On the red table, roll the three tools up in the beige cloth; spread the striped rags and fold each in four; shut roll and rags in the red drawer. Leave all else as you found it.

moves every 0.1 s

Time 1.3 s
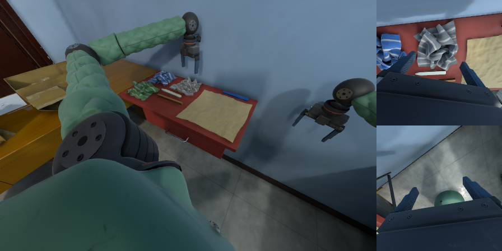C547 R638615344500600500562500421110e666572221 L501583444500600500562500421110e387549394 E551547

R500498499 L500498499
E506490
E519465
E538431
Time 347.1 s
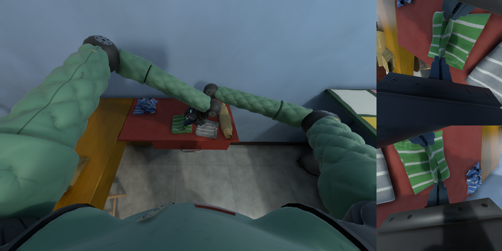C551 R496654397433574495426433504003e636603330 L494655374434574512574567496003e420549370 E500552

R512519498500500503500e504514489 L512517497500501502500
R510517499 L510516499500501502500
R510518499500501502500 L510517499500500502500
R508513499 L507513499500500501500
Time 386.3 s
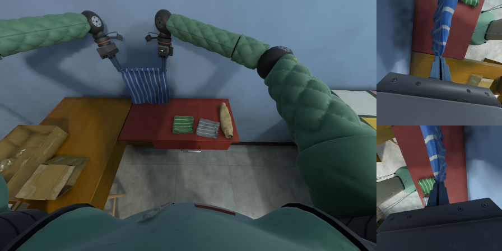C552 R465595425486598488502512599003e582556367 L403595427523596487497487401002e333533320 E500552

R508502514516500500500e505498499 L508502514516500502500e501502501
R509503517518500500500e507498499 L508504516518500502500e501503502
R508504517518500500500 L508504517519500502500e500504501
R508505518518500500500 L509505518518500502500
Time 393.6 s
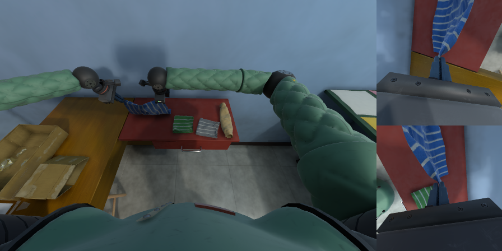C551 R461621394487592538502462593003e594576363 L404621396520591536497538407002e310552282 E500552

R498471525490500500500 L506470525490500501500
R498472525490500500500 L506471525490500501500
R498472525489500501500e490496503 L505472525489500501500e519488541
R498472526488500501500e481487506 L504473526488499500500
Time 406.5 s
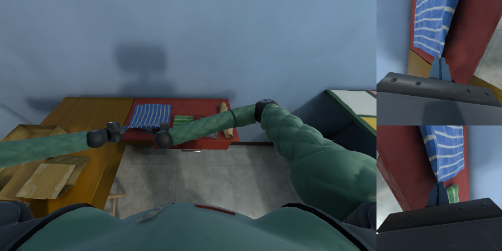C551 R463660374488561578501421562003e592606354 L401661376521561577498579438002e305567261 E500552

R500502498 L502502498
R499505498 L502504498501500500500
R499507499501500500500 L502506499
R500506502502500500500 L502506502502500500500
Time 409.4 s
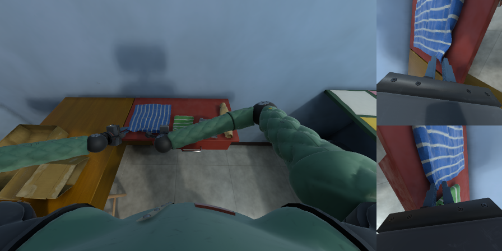C551 R462662371488558580502419559016e590609353 L401662372521558579499581441015e305567260 E500552

R500491481497500500500 L500491481497500501500
R501489483495500500500 L501488483495500500500
R501485487495500500500 L501485487494500500500
R501482491494500500500 L501482492494500500500
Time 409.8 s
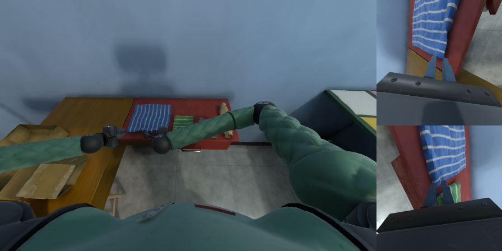C551 R462657365488563576502423564016e590608354 L401657366521563574498576436015e304563255 E500552

R500481495493500500500 L501481495494500500500
R500484497495500500500 L501483497495500500500
R501487498497500500500 L501488498496500500500
R501493499498500500500 L501493499
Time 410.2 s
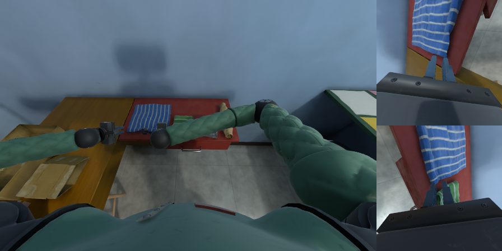C551 R462651364488568572502428569016e590607354 L401651365521568570498572431015e303560253 E500552

hold
hold
hold
R501496507498500500500e500494503 L500496507497500501500
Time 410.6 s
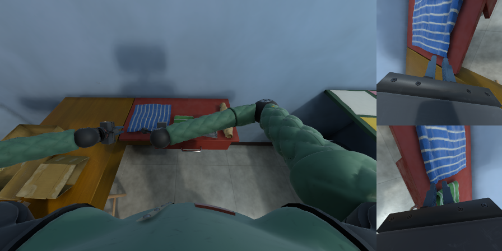C551 R462651364488569571502428570016e591606354 L401651365521568570498572430015e303560252 E500552

R501492516494501499505e502490504 L500493517494499502505
R502489529490501499500e504485505 L501490529490499502500
R502490535487501498504 L501489536488498503508e507507539
R502490541486501498500 L501489541486498504500e509506547
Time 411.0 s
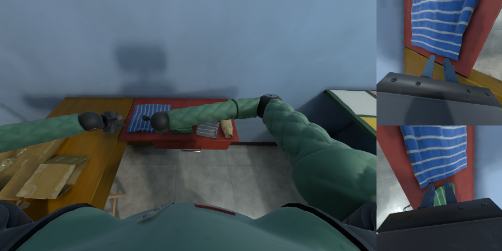C551 R463648377491579560501440580024e593601356 L401648378517579559497561421023e305562262 E500552

R501491540486502499503 L501491541486498504504e512506550
R501494541486502499500 L501494541485497504500e515506554
R501495541486501498500 L501496541485497504500
R501498541486501498500 L501498541486498503500
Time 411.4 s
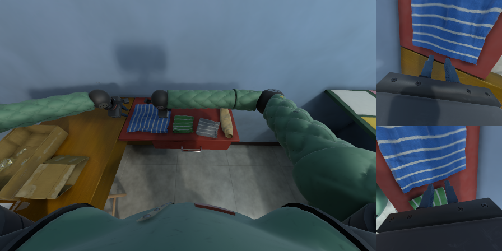C551 R463646394494590543502457590027e592595358 L401646395510590542497542409027e310563282 E500552

R501500542486501498504 L500500541486499503504
R501504541486501498500 L500504541486499503500
R501506540487500498500 L501506540487499504500
R501508540487500498500 L501508540487499504500e531507554
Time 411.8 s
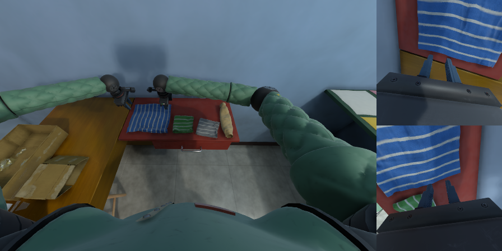C551 R463648411497597523502477597031e587593360 L401648412506597523497523403031e319565301 E500552

R501511540487501498504 L501510540487499503504e534506554
R501513539487501499500 L501513539487499503500
R501515537488500499500 L501515536488500503500
R501513530491500499500 L501513529490500503500
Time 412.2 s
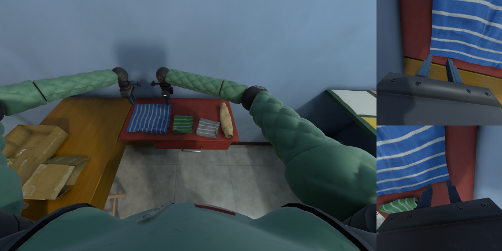C552 R463655427499600504502496600035e576593361 L402655428502600504497504400035e332568320 E500552

R500509520494500499500 L501509520493500502500
R501503509497500499500 L501503509
L501499502500500501500
hold
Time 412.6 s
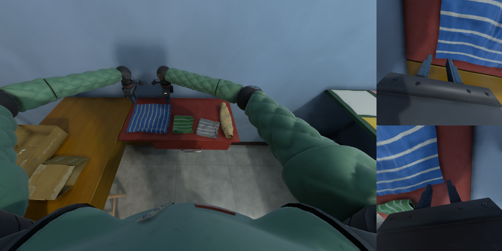C552 R463657431500600500502500600035e570594361 L402657432500600500497500400035e338569326 E500552

hold
R501502500500500500500 L500502499500499500500
R502506500499500500500 L499506499499498500500
R502511500499499500500 L499511498498496500500
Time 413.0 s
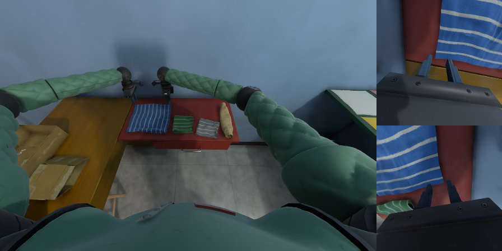C552 R464659431500600499502501600035e570594361 L401659432500600499499499400035e338570326 E500552

R502514500499498500500 L499513497499496500500
R502515499499499500500e488506498 L500515497499497500500e510509508
R501514498 L500514498
R501511499 L502511500
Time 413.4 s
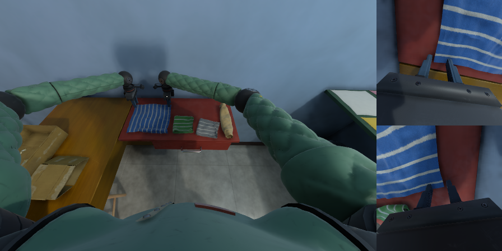C552 R464666431500600498501502600035e569597361 L401666431500600497503497400035e340572327 E500552

R501509499 L501508499
R501504499 L501503499
L501500499
hold
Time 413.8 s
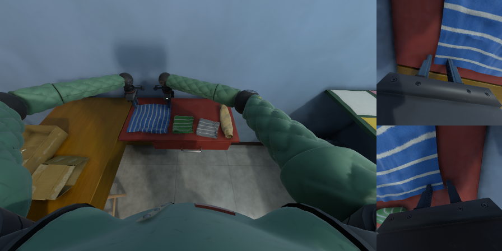C552 R464668431500600498501502600035e568598360 L401668431500600498502498400035e340574327 E500552

hold
hold
R500500499 L501500499
R500501499 L501501499
R501502499
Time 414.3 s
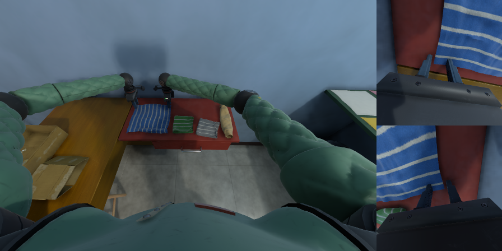C552 R464668431500600498501502600035e568598360 L401668432500600497502497400035e340574327 E500552

R501503499500500500494 L501501498501500500494
R501502497 L501501497
R501502496500500500488 L501501496500500500489
R501502496501500500500 L501501496500500500500
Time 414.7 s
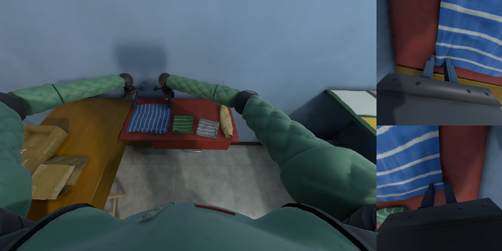C551 R464668431500600498501502600024e568599361 L401668431500600498502498400023e340574327 E500552

R501502495502500500495 L501501496502500500495
R501501494504500500500 L501501495504500501500
R501501495505500500497 L500500495506500501497
R501501496507500501500 L500500495507500500500
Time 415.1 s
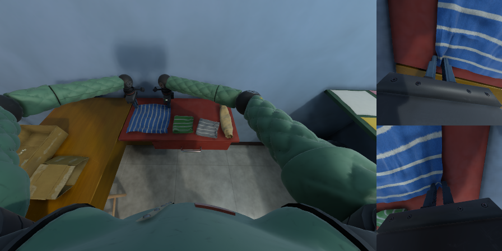C551 R463668429500600504501496600015e570599360 L401668430500600504502504400014e338574325 E500552

R502501497509500501500 L500501496509500500500
R502501497510500500500 L501501497510500501500
R501501497510500500500 L501501497509500501500
R501503496 L500502496506500500500
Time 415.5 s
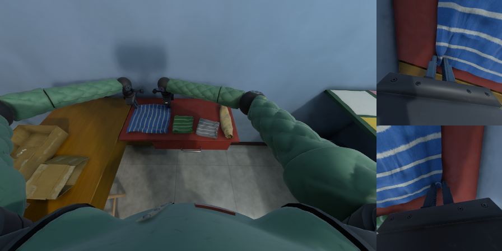C551 R464668429500599517501483599015e574599360 L401667429499599516502516401014e334574321 E500552

R501504495502500500493 L500503495503500500493
R501503495500500500493 L500503495501500500493
R501503497500500500493 L500503496500500500493
R501502499500500500495
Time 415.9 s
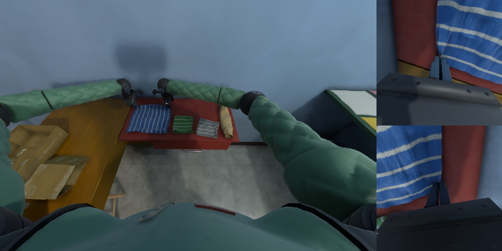C551 R463668428500598518501482598002e575599360 L401668428500598518502518402004e332574319 E500552

L500502499500500500495
hold
L500501499
R501501499
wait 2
R501497498500500501500 L500497499500501500500
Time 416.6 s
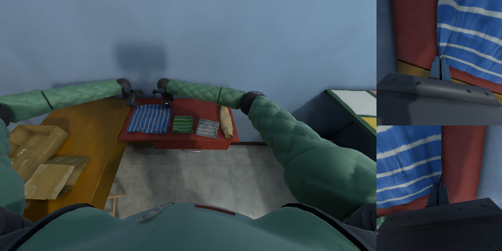C551 R464668428500598518501482598002e575599360 L401668428500598517502517402002e332574319 E500552

R501491498500500502500 L500492500500502499500
R501484497500501504500 L501484500500503497500
R501477495500501505500 L501477498500504496500
R502476491502500504500 L502475495502503496500
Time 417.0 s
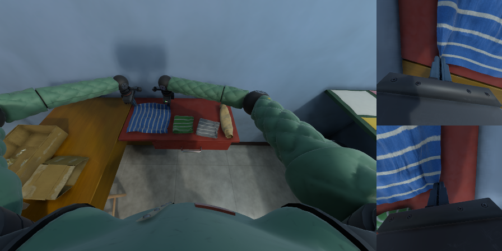C552 R464661426495598518502482598002e579598359 L401661427505598517498517402002e331572316 E500552

R502477490504500503500 L502476493504502497500
R501481488504500502500 L502480489504501498500
R501482487504500502500 L502482486504500498500
R501483486505499502500 L501484485505500498500
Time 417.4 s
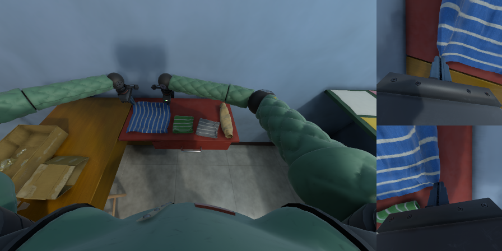C552 R464654422492597524503476597002e584597359 L402654423508597523498524403002e326570311 E500552

R501484484506499501500 L501483484506501498500
R501485483507500501500 L501484482507501499500
R502486482507500501500 L502485482507500499500
R502487481507500501500e506497500 L502488481507500499500
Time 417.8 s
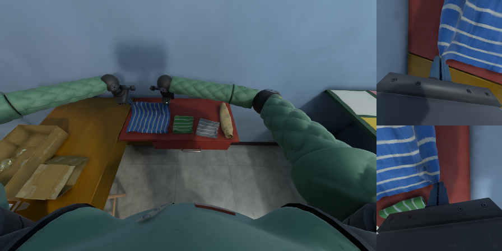C551 R464648415491594533502467594002e589596358 L402648417510594532498533406002e320568302 E500552

R501489481507500501500 L502489480507500499500e491497484
R501491480507500500500 L501492479508500499500e491496483
R501494479508500500500 L501493480508500500500
R501495479509500500500 L502494479509501500500
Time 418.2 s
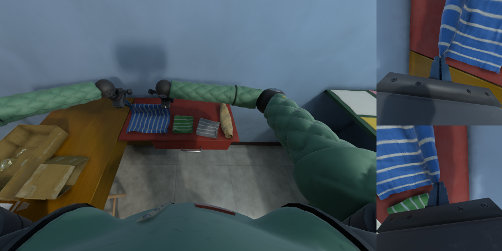C551 R464645407490589544503456590002e593594358 L402645408511590543498543410002e315565293 E500552

R502496478509500500500 L502495478509501500500
R502496479509500500500 L501496479509500500500
R501498479509500500500 L502498479508500500500
R501500479508500500500 L502500479508500500500
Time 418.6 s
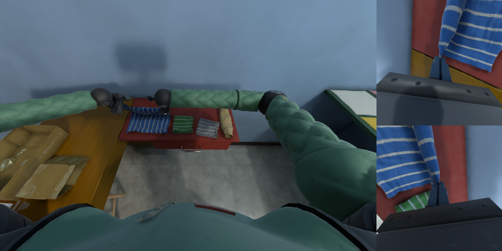C551 R464644398490583555502445584002e595596357 L402644400512584553498554416002e311565284 E500552

R501503479507500500500 L502503479508500500500
R501506481507500500500 L501505480508500500500
R501508481508500500500 L501508480508500500500
R501509481508500500500e496508498 L501509481508500500500
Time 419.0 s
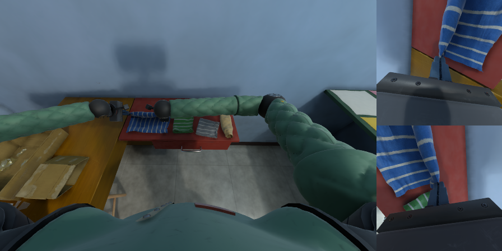C551 R464647391491577563502437577002e595600356 L402647392512577563498563422002e308566276 E500552

R501509482508500500500 L501509482507500500500
R501511482508500499500 L500510482507500500500
R501511482507500500500 L501511483508500500500
R501512483507500500500 L501512483508500500500
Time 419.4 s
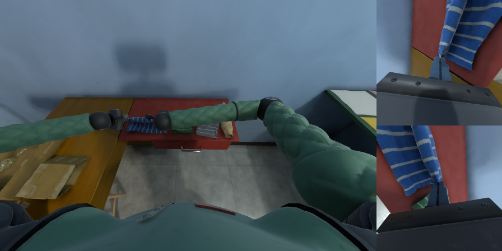C551 R464652384491570571502429570002e594603354 L402652385512570570498571430002e307567270 E500552

R501513484507500500500 L501512484507500500500
R500513485507500500500 L501513484507500500500
R500514485507500500500 L501514485507500500500
R501515485507500500500e493511496 L500515485506500500500
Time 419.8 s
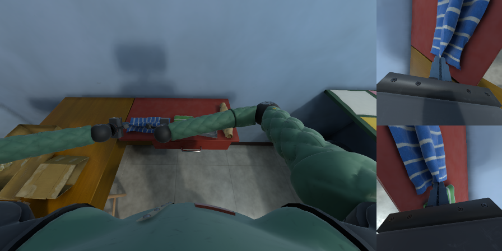C551 R464658378491563578501422563002e593609353 L402658379512563577499578437002e306569266 E500552

R501514485505500500500e493509497 L500514486505500500500
R500511488504500500500 L501511488504500500500
R500508491 L501508491503500500500
R501504495 L501503495
